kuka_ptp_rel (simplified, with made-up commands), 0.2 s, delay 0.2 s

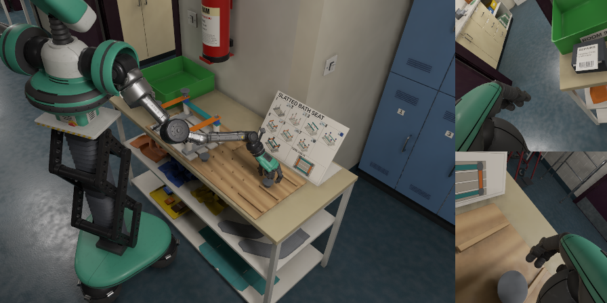R joints -9 39 34 57 5 -56 66, 202 -764 72, -1 1 -100, -14 -99 -1, 62, tips 15 8 124, 24 85 126, 6 85 125, -10 40 66, -22 39 60. L joints 28 121 -54 138 58 -26 54, 329 378 331, 0 0 -100, -100 -1 0, 96, tips 15 12 123, 21 -106 124, 4 -106 125, -13 -107 122, -28 -104 102. Torso joints 420. Base. Camera -978 -984 1220, 72 26 -65, 35 -94 2

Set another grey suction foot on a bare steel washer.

R: PTP_REL {A1 0.02, A2 0.03, A3 0.00, A4 -0.05, A5 0.00, A6 0.01, A7 -0.02}
L: PTP_REL {A1 -0.05, A2 -0.05, A3 0.05, A4 -0.06, A5 0.05, A6 -0.01, A7 -0.05}
